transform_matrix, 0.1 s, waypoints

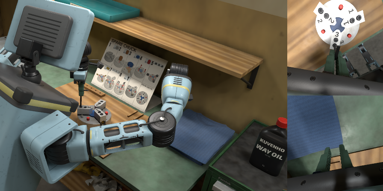R 601 -322 161, 0 -1 -100, -100 0 0, 22. L 390 33 186, 2 -2 -100, -72 -69 0, 6. Base. Camera -377 -901 893, 69 52 -50, 65 -75 11
right matrix: 0.005 -1.000 -0.003 0.601 -1.000 -0.005 -0.006 -0.322 0.006 0.003 -1.000 0.161; gripper: 0.022
left matrix: 0.689 -0.724 0.022 0.390 -0.724 -0.690 -0.025 0.033 0.033 0.001 -0.999 0.186; gripper: 0.006
base: 0.000 0.000 0.000

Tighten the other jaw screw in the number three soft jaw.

right matrix: 0.005 -1.000 0.000 0.600 -1.000 -0.005 0.001 -0.322 -0.001 0.000 -1.000 0.162
left matrix: 0.038 -0.999 0.000 0.387 -0.999 -0.038 -0.031 0.032 0.031 0.001 -1.000 0.185; gripper: 0.000
